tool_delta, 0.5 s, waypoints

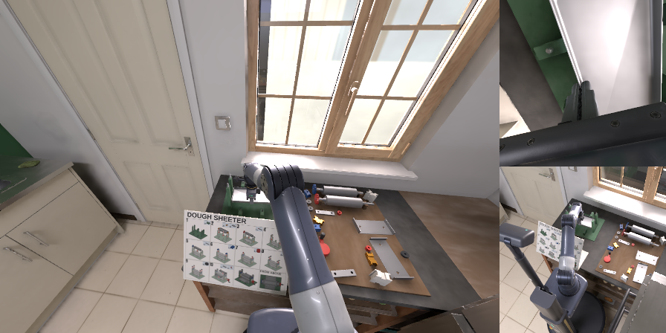R 11 706 598, 1 100 1, 7 -1 100, 2. Base. Camera 798, 0 61 79, 100 0 0

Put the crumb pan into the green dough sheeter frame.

R500499558499500500498 B500500500
